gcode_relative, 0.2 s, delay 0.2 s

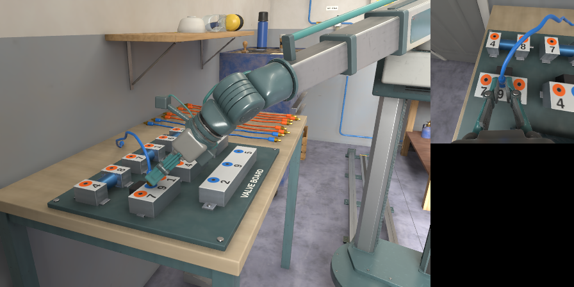R 782 -404 74, 30 -64 -70, -91 -42 0, 12. Base. Camera 1192 42 355, -76 -55 -34, -59 81 0

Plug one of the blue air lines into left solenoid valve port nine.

G91 G1 X-0.1 Y0.2 Z2.9 A0.0 B0.0 C0.0 S0.0
